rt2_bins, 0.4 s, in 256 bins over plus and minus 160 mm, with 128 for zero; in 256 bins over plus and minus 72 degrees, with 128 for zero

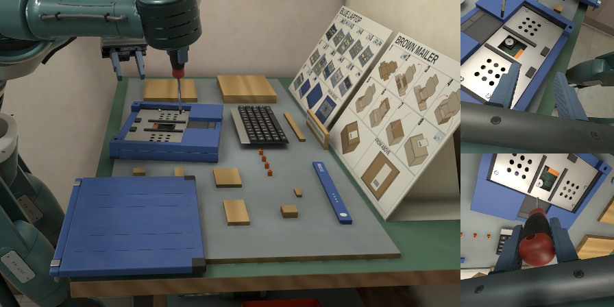R 368 -66 229, 9 30 -95, -40 88 24, 33. L 287 119 138, 9 -80 -60, -99 -10 -1, 44. Base. Camera 151 -1304 506, 25 90 -37, 97 -25 3

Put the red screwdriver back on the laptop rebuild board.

0 142 159 116 130 95 186 213 174 111 168 133 128 107 154 128 128 128
